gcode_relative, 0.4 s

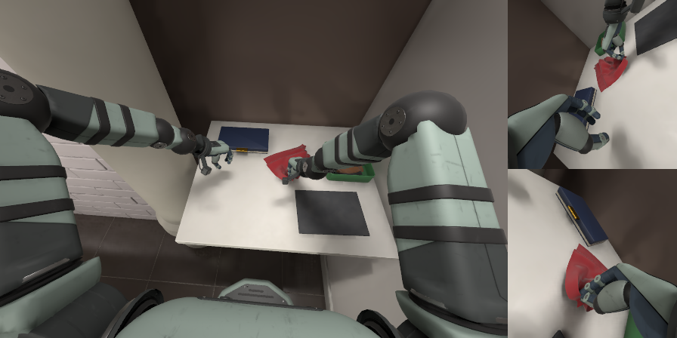R 554 -107 45, -1 1 -100, 97 25 -1, 0, tips 14 35 104, 20 40 105, 5 37 104, -8 36 47. L 530 147 126, 1 0 -100, -76 65 -1, 24, tips 13 -21 104, 20 -58 106, 5 -58 106, -8 -33 56. Base. Head 5 54. Camera 128 7 670, 58 5 -81, 8 -100 0

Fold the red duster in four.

T1 G91 G1 X-2.5 Y1.5 Z-0.2
T2 G91 G1 X2.6 Y-3.4 Z-1.9 A-0.1 B0.1 C-1.0 S25.4
